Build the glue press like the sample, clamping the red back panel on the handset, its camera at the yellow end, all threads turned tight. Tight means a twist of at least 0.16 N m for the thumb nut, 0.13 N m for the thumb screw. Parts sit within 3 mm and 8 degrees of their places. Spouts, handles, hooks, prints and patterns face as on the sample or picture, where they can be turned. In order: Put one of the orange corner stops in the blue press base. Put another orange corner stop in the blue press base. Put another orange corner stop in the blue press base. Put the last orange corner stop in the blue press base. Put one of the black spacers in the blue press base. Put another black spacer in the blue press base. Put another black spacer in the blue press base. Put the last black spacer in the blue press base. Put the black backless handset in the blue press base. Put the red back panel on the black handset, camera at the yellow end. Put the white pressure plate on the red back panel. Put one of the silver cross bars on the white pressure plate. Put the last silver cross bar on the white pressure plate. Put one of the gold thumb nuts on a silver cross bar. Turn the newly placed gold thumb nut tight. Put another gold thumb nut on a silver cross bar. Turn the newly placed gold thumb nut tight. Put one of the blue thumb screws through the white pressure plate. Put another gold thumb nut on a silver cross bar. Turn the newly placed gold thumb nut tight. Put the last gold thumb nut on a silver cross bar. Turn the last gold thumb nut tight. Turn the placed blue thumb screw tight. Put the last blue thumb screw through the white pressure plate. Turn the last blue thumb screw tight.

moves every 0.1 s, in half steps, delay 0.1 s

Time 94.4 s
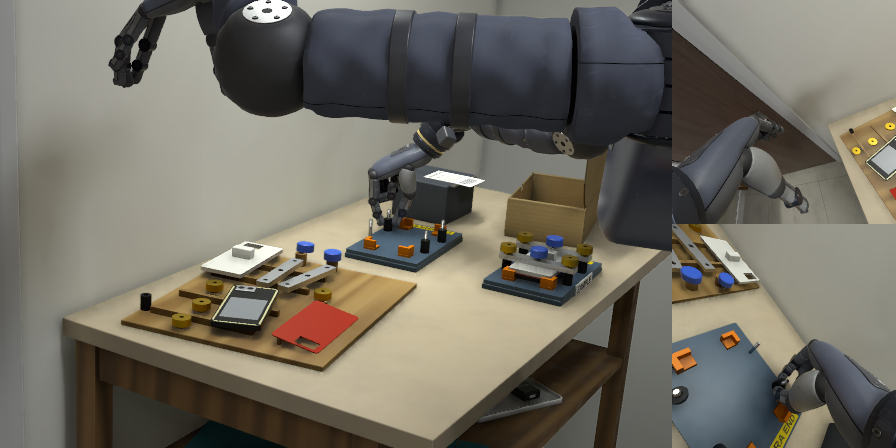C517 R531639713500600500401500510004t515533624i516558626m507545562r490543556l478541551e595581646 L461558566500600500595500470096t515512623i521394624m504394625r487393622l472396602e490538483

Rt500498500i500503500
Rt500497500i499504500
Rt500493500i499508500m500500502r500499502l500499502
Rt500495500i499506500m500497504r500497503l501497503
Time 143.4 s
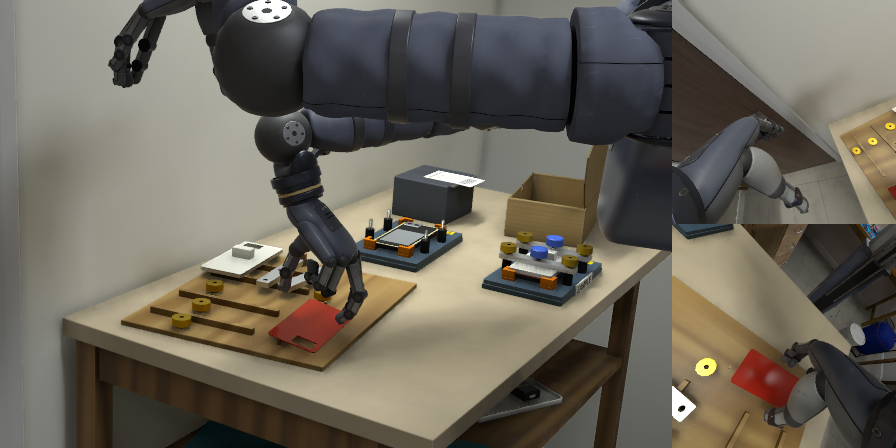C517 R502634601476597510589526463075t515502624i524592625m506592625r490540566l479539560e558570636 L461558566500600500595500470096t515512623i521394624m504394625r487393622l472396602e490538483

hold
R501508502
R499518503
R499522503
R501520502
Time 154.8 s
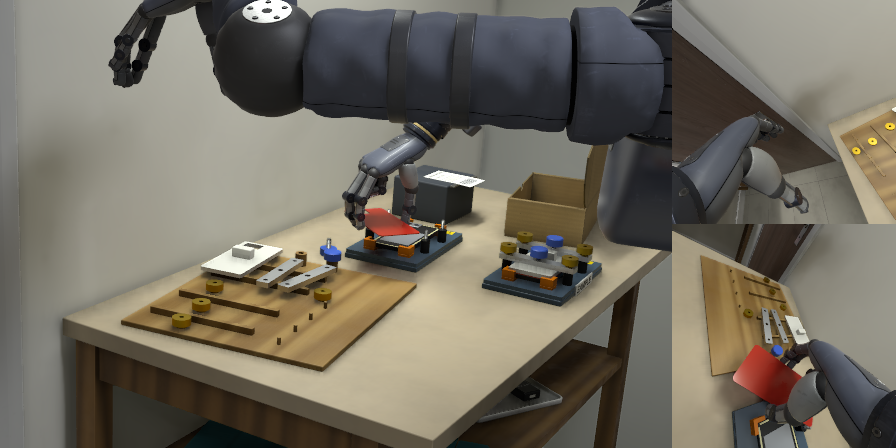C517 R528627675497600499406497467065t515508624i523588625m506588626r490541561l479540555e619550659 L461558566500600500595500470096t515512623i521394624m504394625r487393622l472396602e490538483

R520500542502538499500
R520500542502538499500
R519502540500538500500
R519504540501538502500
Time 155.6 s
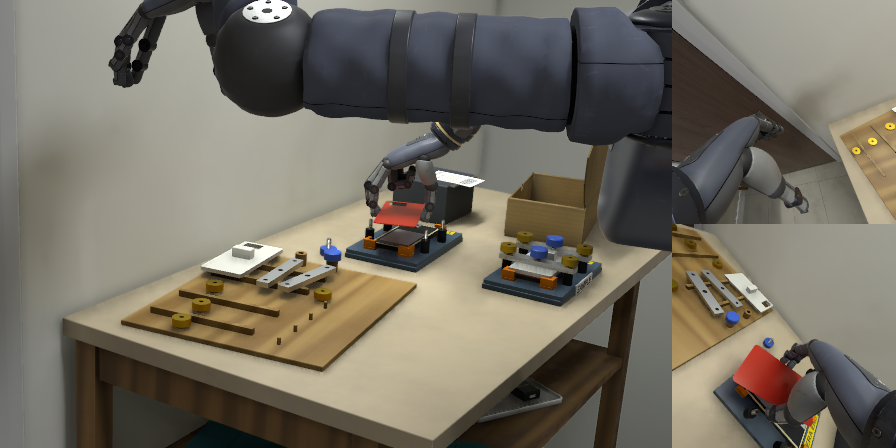C517 R536629693497600500403497525065t515508624i523588625m506588626r490541561l479540555e624543659 L461558566500600500595500470096t515512623i521394624m504394625r487393622l472396602e490538483

R516520535502536499500
R510526522500526500500
R505530511500514500500
R501526504500508500500
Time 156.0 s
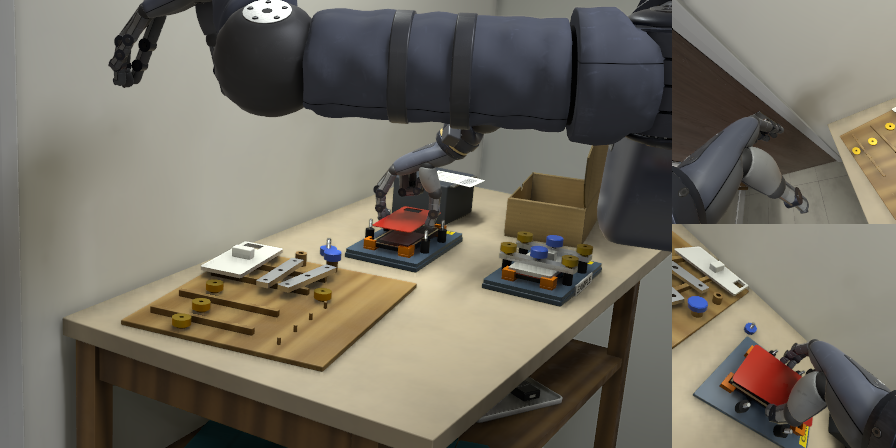C517 R539635698497600501410497543065t515508624i523588625m506588626r490541561l479540555e623546659 L461558566500600500595500470096t515512623i521394624m504394625r487393622l472396602e490538483

R501518502
hold
hold
hold
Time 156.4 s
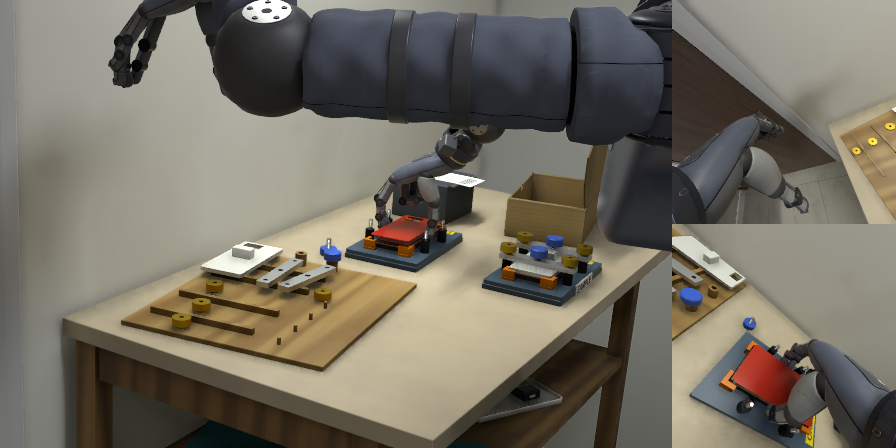C517 R539637699498600501410497544065t515508624i523588625m506588626r490541561l479540555e622547659 L461558566500600500595500470096t515512623i521394624m504394625r487393622l472396602e490538483

hold
R500500500
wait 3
R499500498502502499500
R499502498
R500502500501500497500
R502504499
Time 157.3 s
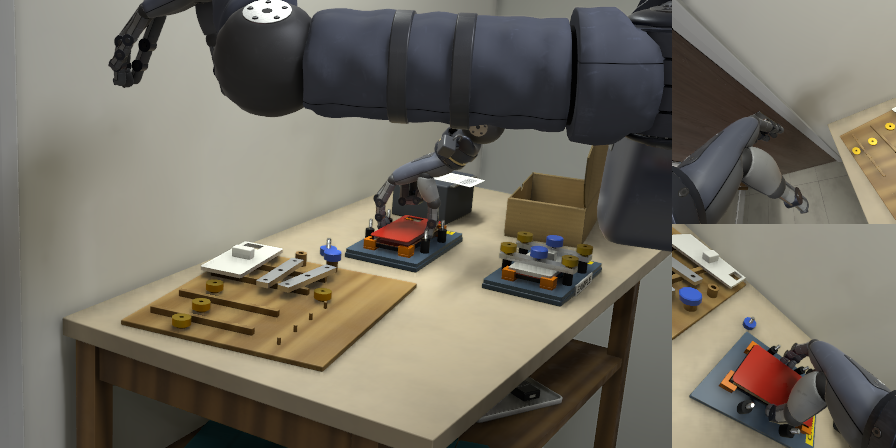C517 R539637699498600502411498545065t515508624i523588625m506588626r490541561l479540555e622547659 L461558566500600500595500470096t515512623i521394624m504394625r487393622l472396602e490538483

R502506499
R502508499
R500508500t499504500i501498500
R500508500
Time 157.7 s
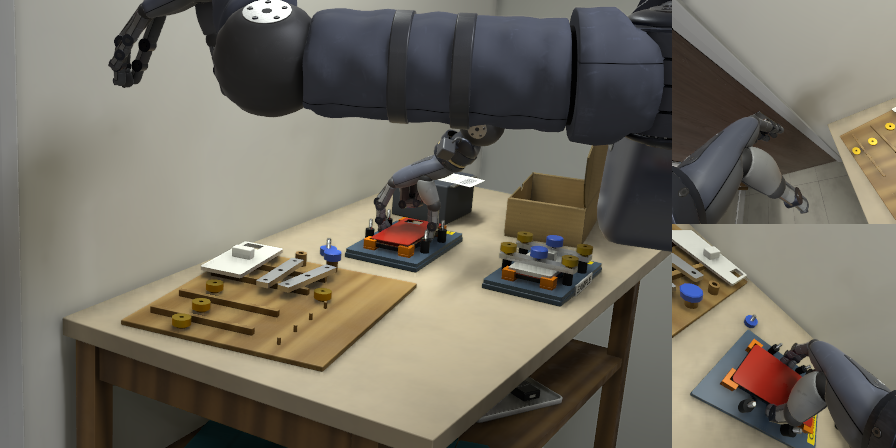C517 R539639699499600502411498545065t515508624i524588625m506588626r490541561l479540555e622548659 L461558566500600500595500470096t515512623i521394624m504394625r487393622l472396602e490538483

hold
hold
hold
R500502500t500502500i500499500m500498500
Rt501500500i500499500m500499500
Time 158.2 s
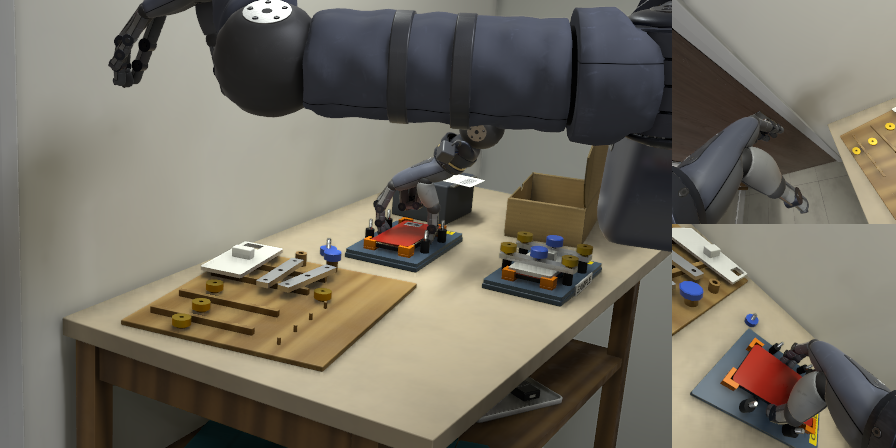C517 R539640699499600502411498545065t515508624i524588625m507588626r490541561l479540555e621549659 L461558566500600500595500470096t515512623i521394624m504394625r487393622l472396602e490538483

Rt500498500i500502500m500502500
Rt500497500i500503500m500503500
Rt500496500i500504500m500505500
Rt500494500i500504500r500500501l500500501
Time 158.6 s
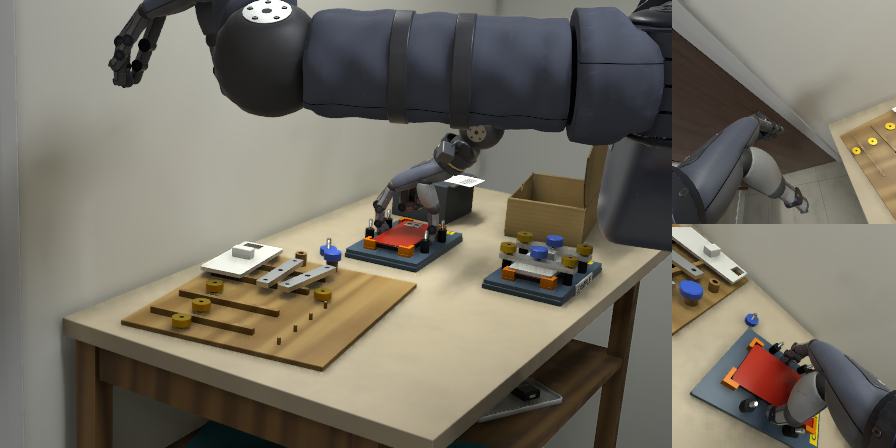C517 R539640699499600502411498545070t515506624i525590625m507590626r490541561l479540555e621549659 L461559566500600500595500470096t515512623i521394624m504394625r487393622l472396602e490538483

Rr500500502l500500502
Ri499501500
R500492500r500500502l500500502
R500478500r500500502
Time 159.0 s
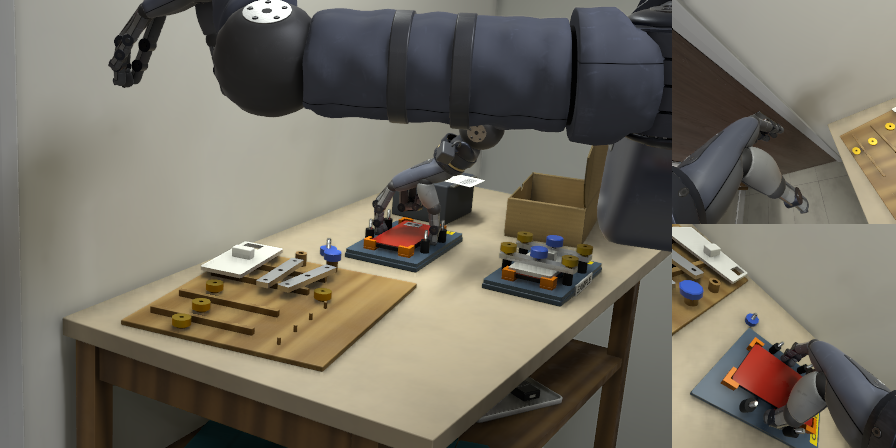C517 R539640699499600502411498545078t515500624i524594625m507593626r490541563l478540557e621549659 L461558566500600500595500470096t515512623i521394624m504394625r487393622l472396602e490538483

R500468500r500500502
R500464500r500500502
R499470498l501499501
hold
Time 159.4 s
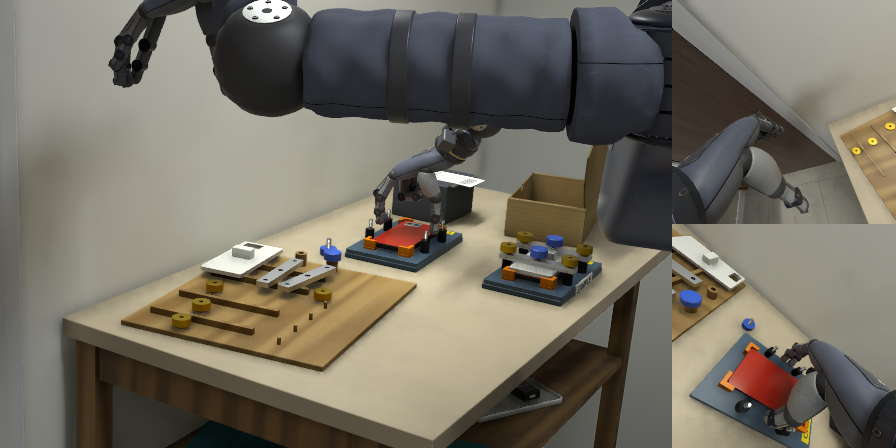C517 R539633699499600502411498545078t515500624i524594625m507593626r490541565l478540558e623544659 L461558566500600500595500470096t515512623i521394624m504394625r487393622l472396602e490538483

hold
hold
hold
R483484489t500505500i500495500m500496500
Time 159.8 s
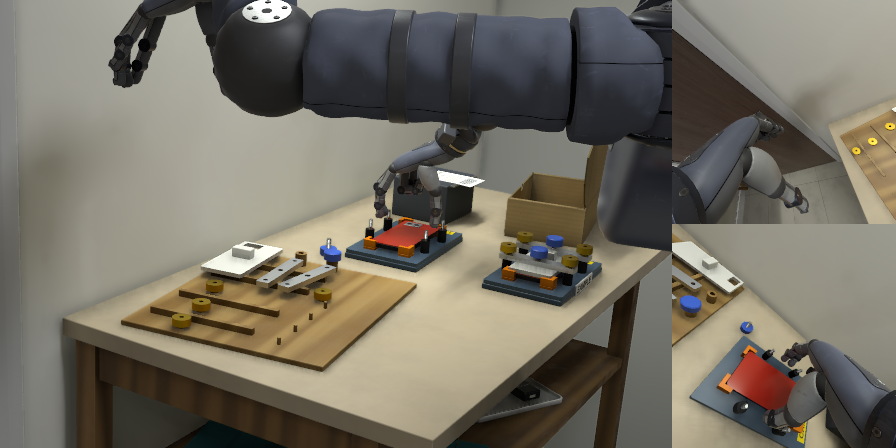C517 R539632699499600502411498545078t515500624i524594625m507593626r490541566l479539559e623544659 L461559567500600500595500470096t515512623i521394624m504394625r487393622l472396602e490538483

R464470478t500513500i500487500m500488500
R441472465500498500500t500513500i500488500
R423486452t500512500i500489500m500488500
R413494447500498500500t500503500i500498500m500498499r500500499e451540501
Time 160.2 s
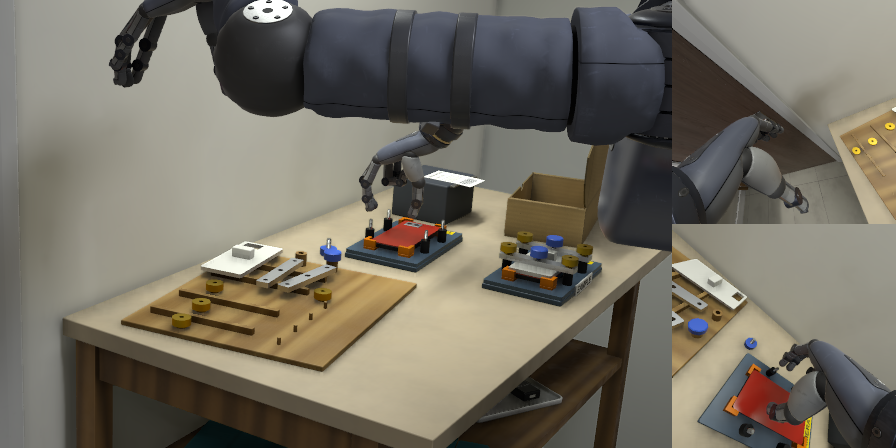C517 R527627691499600502410498544052t515513624i524580625m507581626r490541566l479539559e620548659 L461558566500600500595500470096t515512623i521394624m504394625r487393622l472396602e490538483

R411498448498498501500i500497500m500497500r500499500
R411498448498496501500t500499500i500499500m500498500
R413500447499496498500t500503500i500497500m500496500r500500498l500500499
R413498447t500501500i500499500m500499500r500501500l500500501
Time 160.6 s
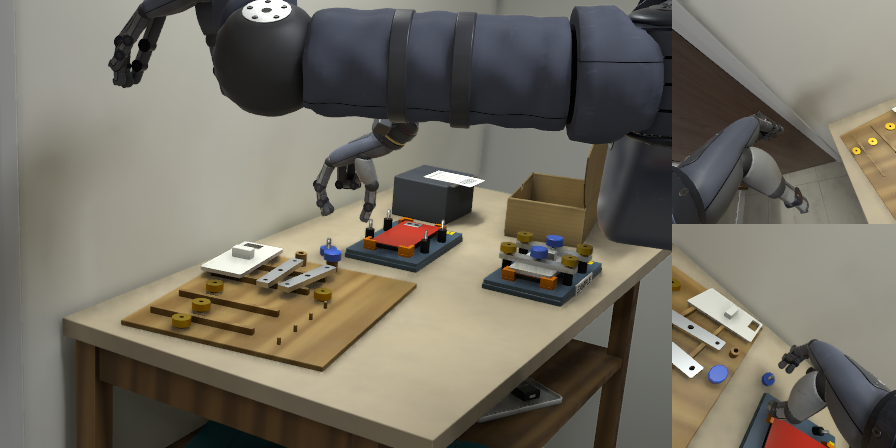C517 R508627680499600501409499542048t515515624i524578625m507577625r490540565l479539559e607558658 L461558566500600500595500470096t515512623i521394624m504394625r487393622l472396602e490538483

R412498445500498500500t500505500i500497500m500498500r500501499l500500499
R413500447500498500500t500501500i500499500m499500500r500500501l500500501
R413502447500498500500m499500500
R417504449500498500500i500501500m500501500
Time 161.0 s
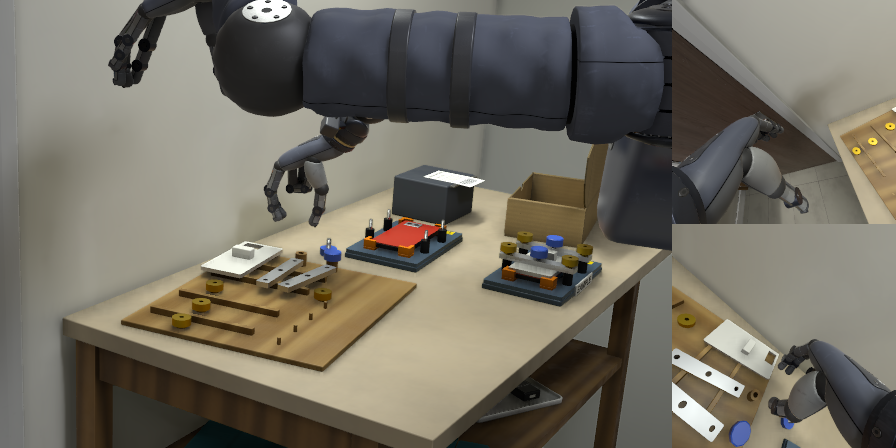C517 R488627669500600500409500541044t515517624i524576625m506576625r490540566l478539559e590566653 L461558566500600500595500470096t515512623i521394624m504394625r487393622l472396602e490538483

R424506454500498500500e428516473
R444510465500498500500
R464510478
R480508487
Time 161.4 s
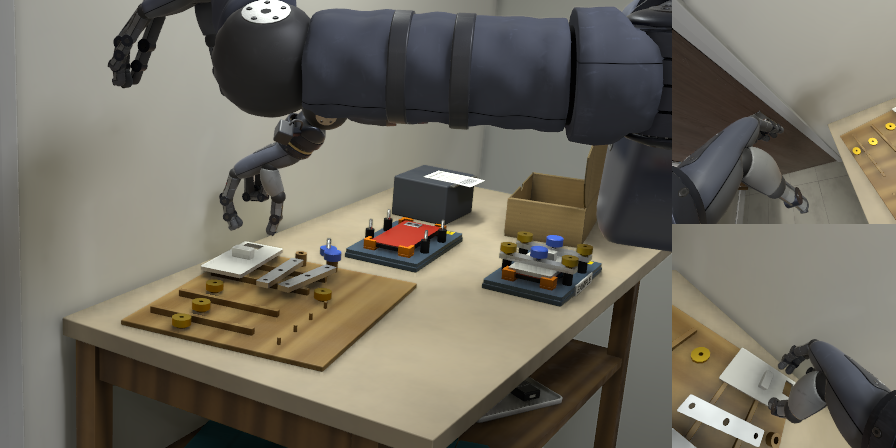C517 R475629661500600500408500540045t515517624i524576625m506577625r490540566l478539560e577569648 L460559566500600500595500470096t515512623i521394624m504394625r487393622l472396602e490538483

R488506493
R495504496
hold
hold
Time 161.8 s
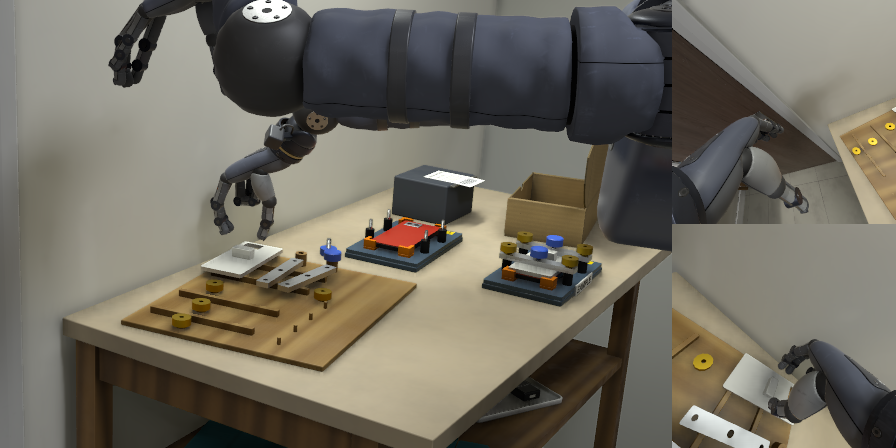C517 R474630660500600500408500540045t515517624i524576625m506577625r490540566l478539560e576570647 L461558566500600500595500470096t515512623i521394624m504394625r487393622l472396602e490538483

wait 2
R500506500
R500514500
R500520500
R500522500
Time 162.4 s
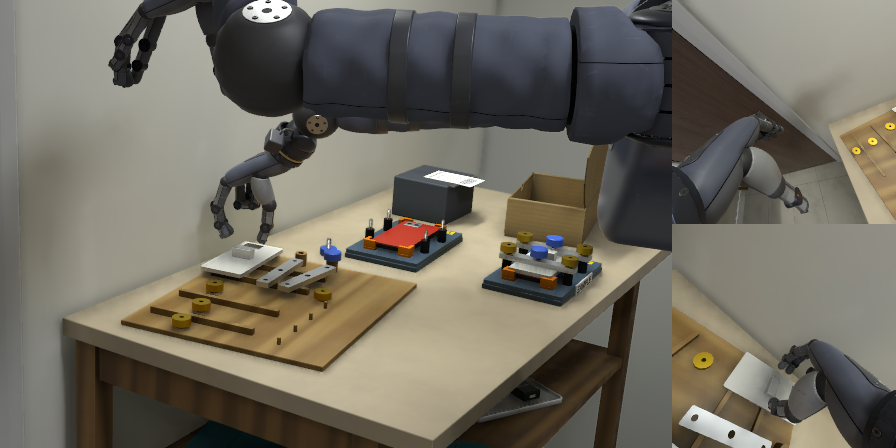C517 R474633660500600500408500540045t515517624i524576625m506577625r490540566l478539560e575571646 L461558566500600500595500470096t515512623i521394624m504394625r487393622l472396602e490538483

R500522500
R500520500
R500514500
R500508500
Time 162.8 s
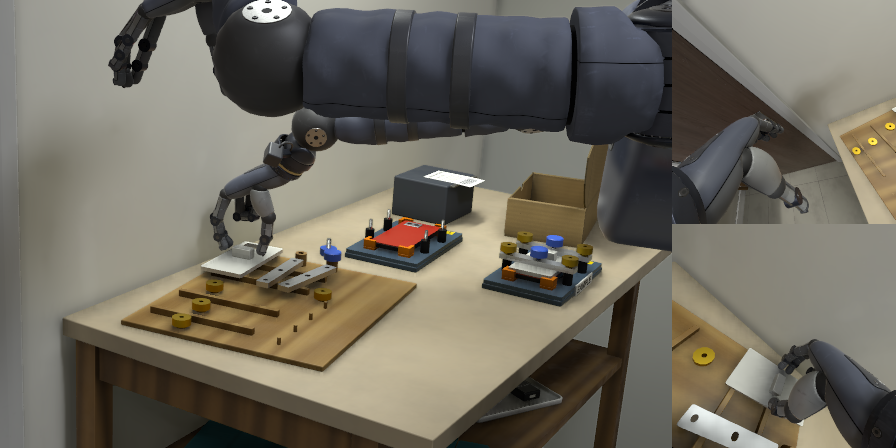C517 R474637660500600500408500540045t515517624i524576625m506577625r490540566l478539560e575572645 L461559566500600500595500470096t515512623i521394624m504394625r487393622l472396602e490538483

hold
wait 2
Rt500505500i500495500m500495500
R500500500
Rt500505500i500495500m500495500
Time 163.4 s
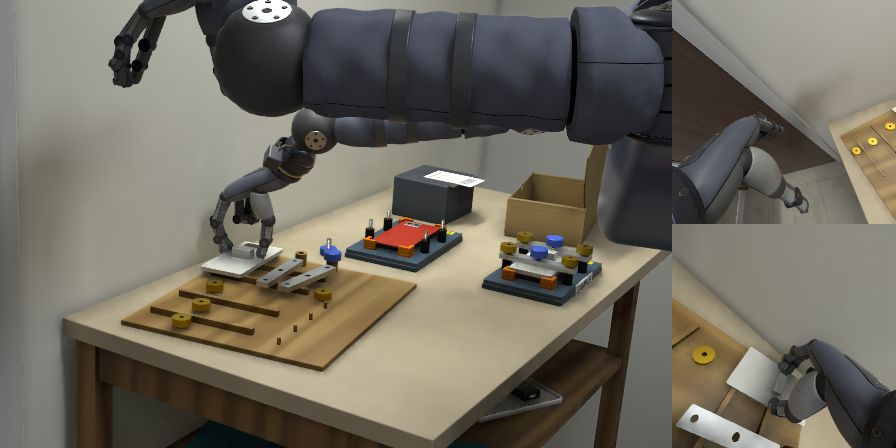C517 R474637660500600500408500540040t515519624i524574625m506575625r490540566l478539560e575572645 L461558566500600500595500470096t515512623i521394624m504394625r487393622l472396602e490538483

Rt500504500i500495500m500495500
Rt500504500i500495500m500495500
Rt500504500i500495500m500495500
Rt500499500i500497500m500495500
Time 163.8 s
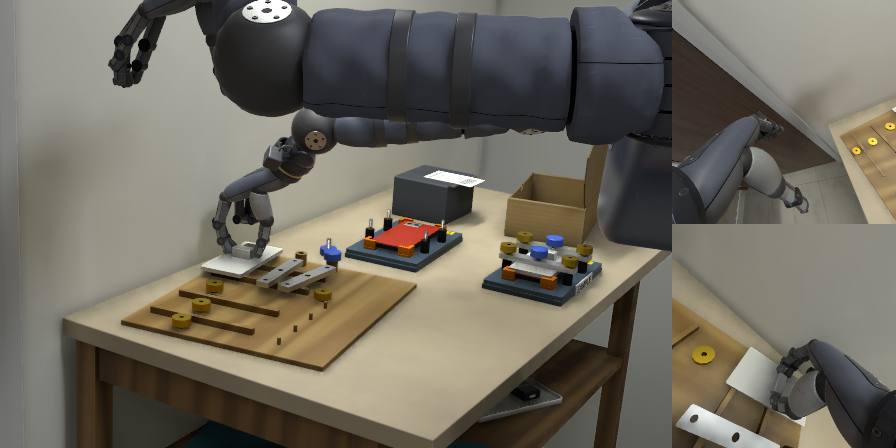C517 R474638660500600500408500540030t515523625i524568626m506569626r490540566l478539560e575572645 L461558566500600500595500470096t515512623i521394624m504394625r487393622l472396602e490538483

Rt500504499m500498499
Rt501511497i499496498m500496498r500500498l501500498
Rt502519495i499494498m500495497r500500497
Ri499493498m500493498l501501497
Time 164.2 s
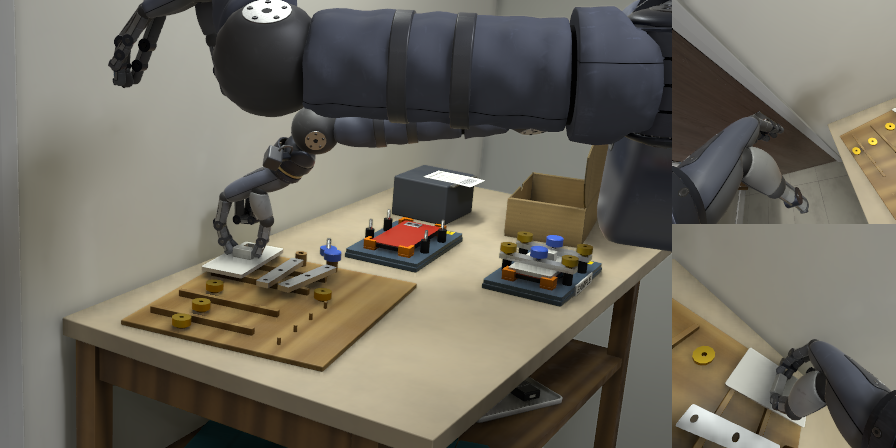C517 R474638660500600500408500540027t515525624i523567625m506567625r490540564l479539558e575572645 L461559566500600500595500470096t515512623i521394624m504394625r487393622l472396602e490538483

Ri499492498m500492497r500500497
Rt501516496i499491498r500500497l501500498
Rl500500498
Rr500500497l500500498
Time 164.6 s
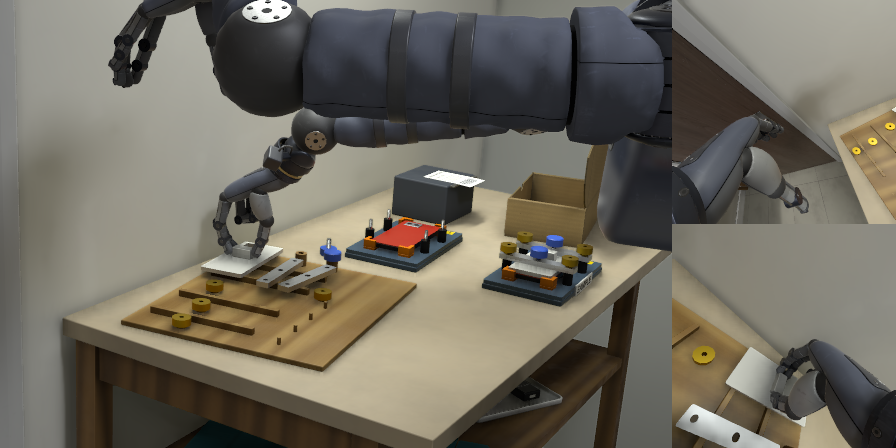C517 R474638660500600500408500540027t515525624i524567625m507567625r490540561l479540555e575572645 L461559566500600500595500470096t515512623i521394624m504394625r487393622l472396602e490538483

R503484501
R508456505i499492498r500501497l500501498
R524440515
R550440529500502500500
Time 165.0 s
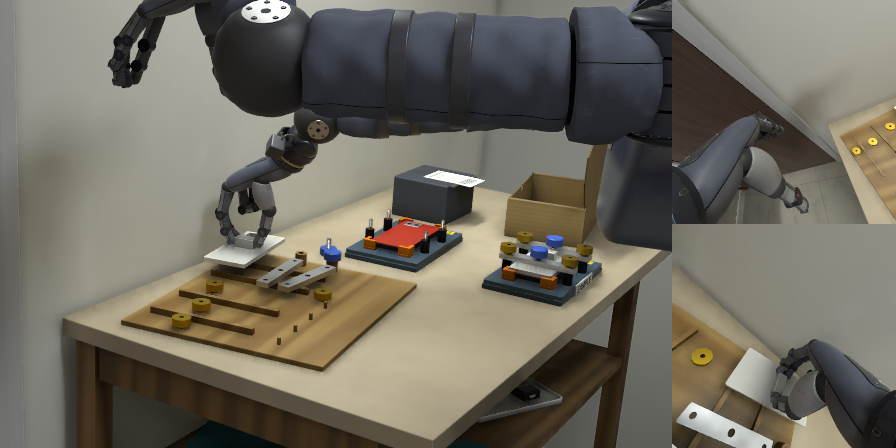C517 R476630661500600500408500540027t515525624i524567625m507567625r490541558l478541553e578570648 L460559566500600500595500470096t515512623i521394624m504394625r487393622l472396602e490538483

R571452542r500501498l500501498
R582468549500502500500
R586484551498502501500
R587494553497502499500r499502499e576462525
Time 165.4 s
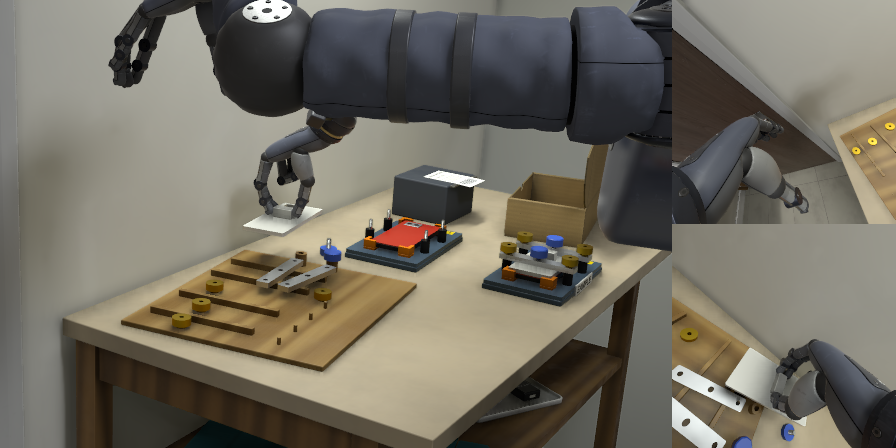C517 R493623672500600500409499541027t515525624i524567625m507567625r490542556l478542551e595563655 L461558567500600500595500470096t515512623i521394624m504394625r487393622l472396602e490538483

R585498554499504498500e568458520
R584498552
R586500551500502500500
R587500553500502500500
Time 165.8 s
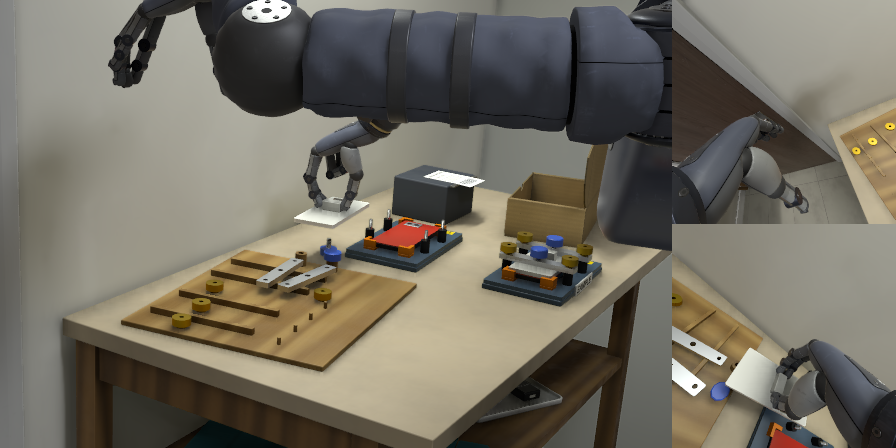C517 R512623683500600500410500543027t515525624i524567625m507567625r490543556l478542551e610554659 L460559566500600500595500470096t515512623i521394624m504394625r487393622l472396602e490538483

R587502553500504500500
R587504553
R583512551500502500500
R576522546
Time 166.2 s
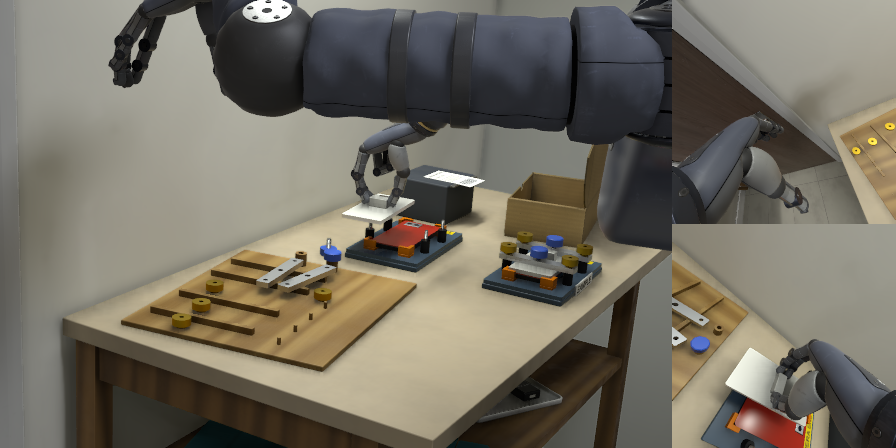C517 R530624695500600500411500545027t515525624i524567625m507567625r490543556l478542551e621545659 L461558566500600500595500470096t515512623i521394624m504394625r487393622l472396602e490538483

R556530535499502498500
R528534517
R509530506
R503522501
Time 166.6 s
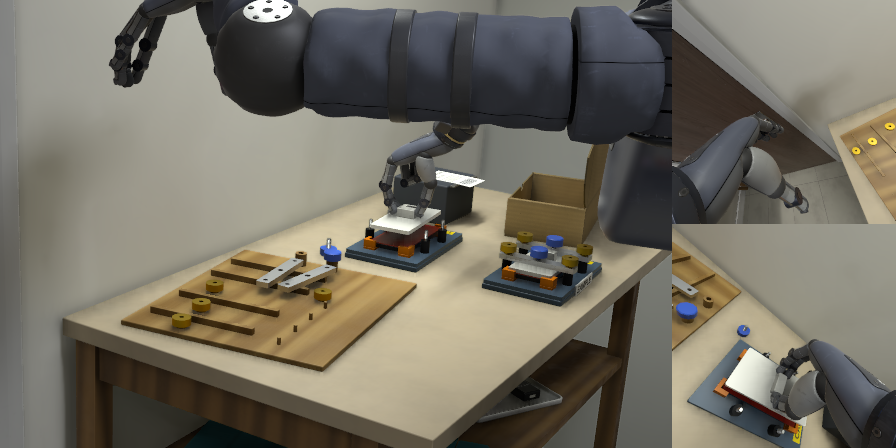C517 R538631700500600500411500546027t515525624i524567625m507567625r490543556l478542551e623544659 L461558567500600500595500470096t515512623i521394624m504394625r487393622l472396602e490538483

R502512499
hold
hold
hold
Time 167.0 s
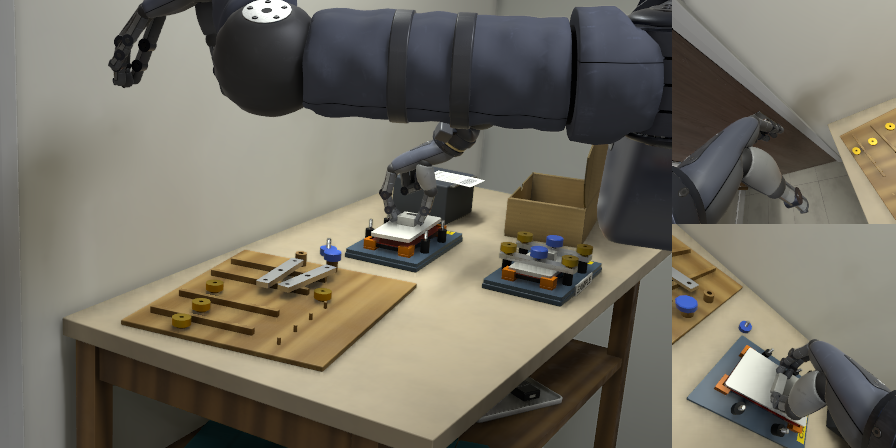C517 R538633700500600500411501546027t515525624i524567625m507567625r490543556l478542551e622545659 L461558566500600500595500470096t515512623i521394624m504394625r487393622l472396602e490538483

hold
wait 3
R502500499501502502500
R500500500499504503500
R500502500
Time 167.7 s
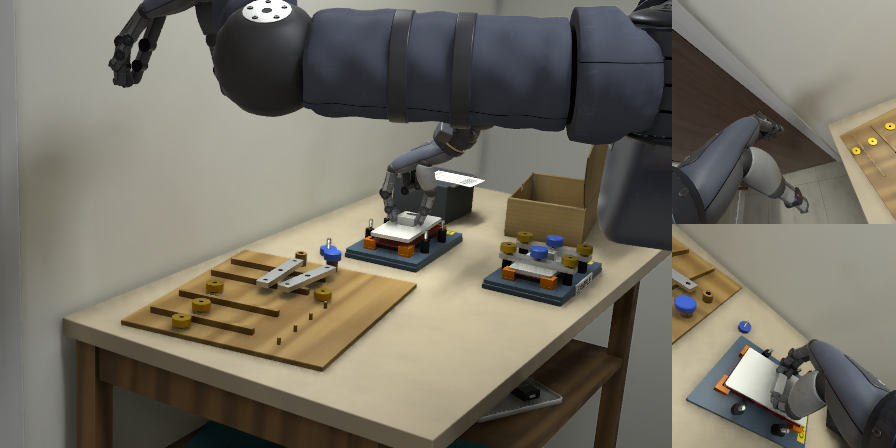C517 R539633700499600500412500547027t515525624i524567625m507567625r490543556l478542551e623545659 L461558566500600500595500470096t515512623i521394624m504394625r487393622l472396602e490538483

R500502500
R500504500
R500506500
R502508499
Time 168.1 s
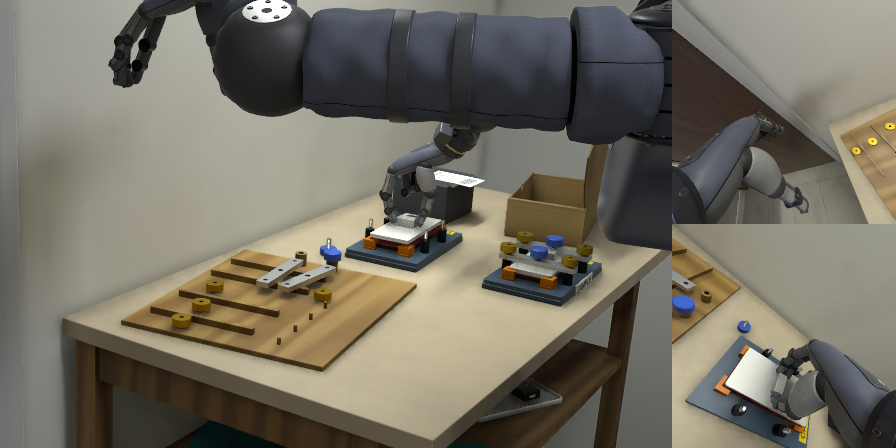C517 R538634700499600499412500547027t515525624i524567625m507567625r490543556l478542551e622546659 L461558566500600500595500470096t515512623i521394624m504394625r487393622l472396602e490538483

R502508499
R499504498
R499502498
hold
